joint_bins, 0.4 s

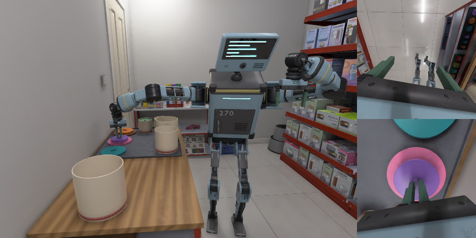R joints 130 46 108 69 69 67 41, 197 -794 48, -2 -1 -100, 50 -86 0, 11. L joints 132 46 -69 110 113 -115 72, 414 219 333, 0 0 -100, 0 -100 0, 110. Torso joints 410. Base. Camera 1422 -191 516, -96 -14 -26, -14 99 -1

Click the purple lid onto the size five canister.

155 117 90 160 126 143 116 0 128 128 128 128 128 128 128 255 128 128 128 128
